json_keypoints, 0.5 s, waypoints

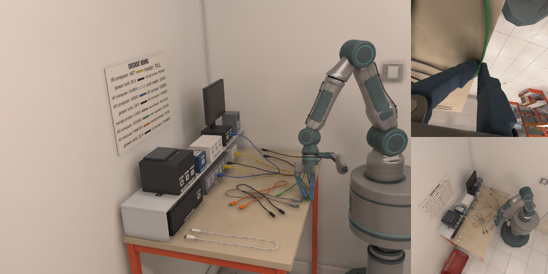R 288 302 829, -9 34 -94, -99 -11 6, 7. Base. Camera -48 1744 1594, 46 -83 -31, -88 -46 -8
{"arm": {"points": [298.6, 261.1, 941.4, 301.3, 303.4, 828.3, 274.3, 300.5, 829.9]}, "base": [0.0, 0.0, 0.000]}

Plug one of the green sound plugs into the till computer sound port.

{"arm": {"points": [314.2, 251.9, 997.9, 321.5, 293.6, 884.9, 295.8, 294.1, 886.4]}, "base": [0.1, -0.8, 0.000]}
